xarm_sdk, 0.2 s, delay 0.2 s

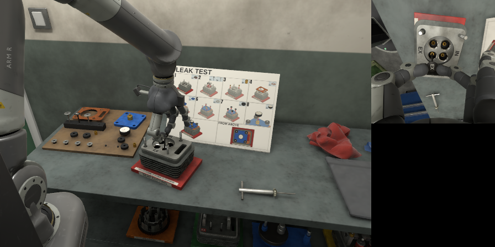R 386 -318 150, 1 2 -100, 82 -57 0, 15, tips 0 -22 158, 30 106 171, 0 17 160, -30 101 173. Base. Camera -328 -270 622, 85 -14 -52, -16 -99 0
arm.set_servo_cartesian([386.2, -318.3, 150.0, 180.0, -1.2, 54.9])
arm.set_gripper_position(83)
arm.move_thumb(0.0, -21.6, 157.9)
arm.move_index(30.3, 106.1, 171.5)
arm.move_middle(0.0, 16.5, 160.2)
arm.move_ring(-30.3, 100.9, 173.1)
base.move(0.0, 0.0, 0.0)

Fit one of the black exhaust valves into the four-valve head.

arm.set_servo_cartesian([381.1, -315.0, 145.5, 174.3, -0.2, 54.7])
arm.set_gripper_position(3)
arm.move_thumb(0.0, -19.0, 156.4)
arm.move_index(30.3, 111.6, 167.7)
arm.move_middle(0.0, 11.5, 158.0)
arm.move_ring(-30.3, 101.3, 173.1)
